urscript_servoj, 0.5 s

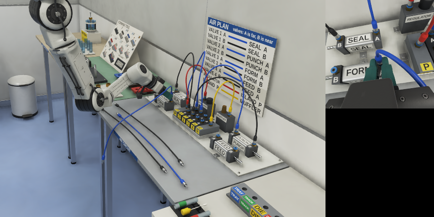R joints 18 16 -36 80 -29 -58 51, 949 -53 938, 69 -33 -64, -41 -91 3, 12. Torso joints 607. Base. Camera -377 -983 1615, 73 53 -42, 61 -79 5
servoj([0.3174, 0.2854, -0.6267, 1.3910, -0.4977, -1.0105, 0.8931])
rq_move(222)
set_torso([0.607])
set_base([0.000, 0.000, 0.0000])

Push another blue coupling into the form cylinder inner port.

servoj([0.3111, 0.2948, -0.6251, 1.3436, -0.4535, -1.0108, 0.8884])
rq_move(254)
set_torso([0.606])
set_base([0.000, 0.000, 0.0001])
